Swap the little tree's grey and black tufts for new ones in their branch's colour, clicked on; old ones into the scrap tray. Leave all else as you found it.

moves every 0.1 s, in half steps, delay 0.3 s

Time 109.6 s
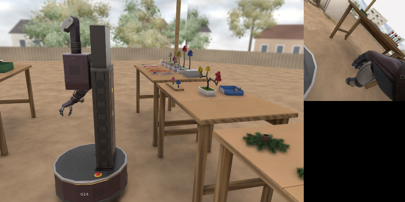C517 R337650644483598488421479443036t512515605i517564605m503564606r489564602l477566592e395573706

B500500508
hold
hold
hold
B500500503
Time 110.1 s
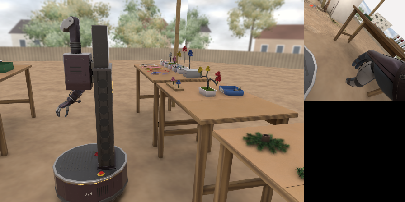C517 R333650639484598486425479437036t512515605i517564605m503564606r489564602l477566592e386573706

B500500511
B500500521
B500500531
B500500540
B500500549
B500500557
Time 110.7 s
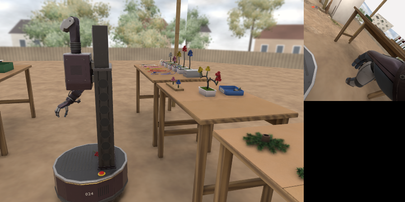C517 R332650637484598486427479435036t512515605i517564605m503564606r489564602l477566592e383573705

B500500564
B500500570
B500500575
B500500579
B500500583
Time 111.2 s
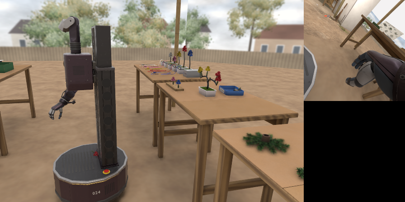C517 R326650625487598483441479422036t512515605i517564605m503564606r489564602l477566592e363573701

B500500583
B500500583
B500500583
B500500580
B500500577
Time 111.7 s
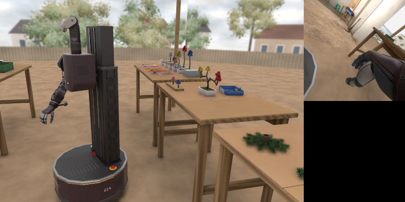C517 R321650603493598480465479409036t512515605i517564605m503564606r489564602l477566592e334573688

B500500572
B500500568
B500500561
B500500553
B500500544
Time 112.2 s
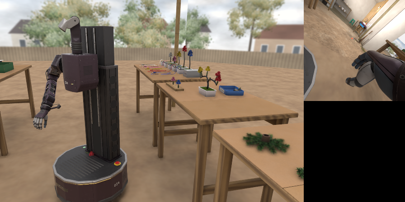C517 R322650582499598479493479402036t512515605i517564605m503564606r489564602l477566592e311573667

B500500535
B500500526
B500500516
hold
hold
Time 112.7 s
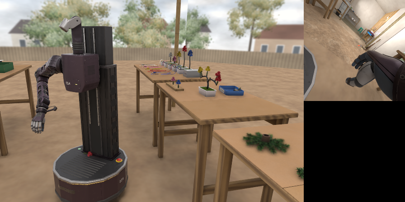C517 R326650569502598479511479403036t512515605i517564605m503564606r489564602l477566592e300573650

B500500500
B500500503
B500500510
B500500520
B500500530
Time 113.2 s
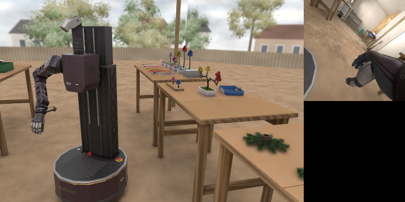C517 R327650567503598479514479403036t512515605i517564605m503564606r489564602l477566592e298573647

B500500539
B500500548
B500500556
B500500563
B500500569
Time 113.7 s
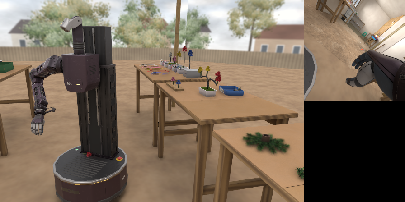C517 R329650561505598480522479405036t512515605i517564605m503564606r489564602l477566592e294573639

B500500576
B500500579
B500500581
B500500582
B500500584
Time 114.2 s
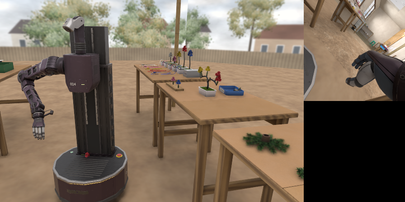C517 R340650547509598481543479412036t512515605i517564605m503564606r489564602l477566592e287573614

B500500584
B500500581
B500500577
B500500574
B500500568
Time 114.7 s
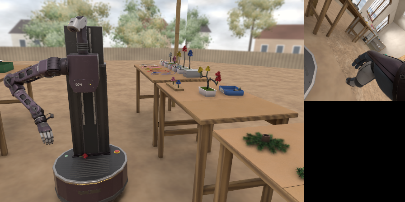C517 R357650532515598485568479429036t512515605i517564605m503564606r489564602l477566592e287573581

B500500562
B500500555
B500500545
B500500537
B500500528
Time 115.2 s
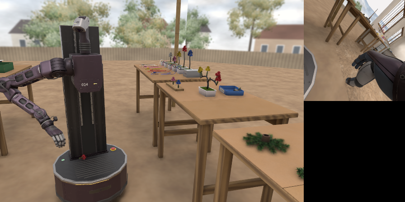C517 R375650525518598489584479449036t512515605i517564605m503564606r489564602l477566592e295573553

B500500518
B500500508
hold
hold
R502500501500494500500
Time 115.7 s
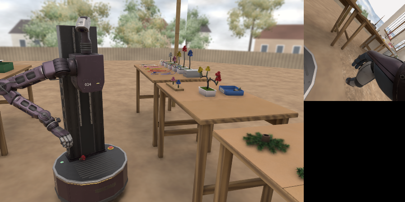C517 R384650523519598492589479460036t512515605i517564605m503564606r489564602l477566592e301573541

R500500500500486500500
R501500498500476500500
R501500498500470500500
R503500499500466500500
R503500499500464500500
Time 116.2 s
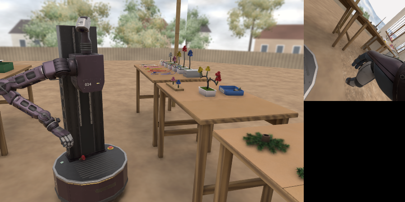C517 R384650523520598492591479465036t512515605i517564605m503564606r489564602l477566592e301572539

R503500499500462500500
R503500499500462500500
R503500499500462500500
R503500499500462500500
R501498498500462500500
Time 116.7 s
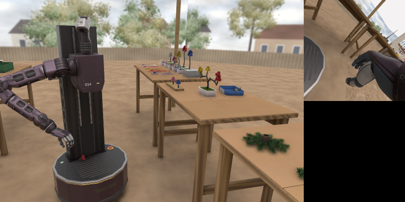C517 R385650523521598498597479493036t512515605i517564605m503564606r489564602l477566592e305567526

R501498498501462503500
R501500498501464503500
R503500499500462500500
R502500501500462500500
R503500499500464500500
